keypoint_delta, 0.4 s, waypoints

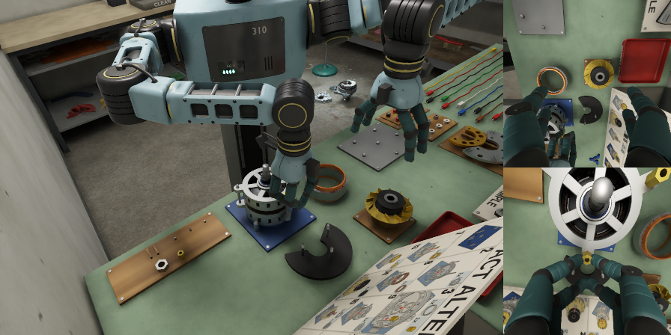R 45 491 466, 0 100 0, 70 0 71, 5, tips 19 -11 130, 19 11 130, -19 4 128, -19 -5 128. L 233 391 524, 0 100 0, 59 0 -81, 110, tips 19 63 131, 19 -63 131, -19 -63 131, -19 63 132. Base. Camera 611, -6 65 76, 100 9 0

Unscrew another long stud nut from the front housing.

R506499513516500498483500502t499532479i500457461m500463466r500537466 L500500500498500504503500497t500501500i500499500m500499500r500501500 B500500500
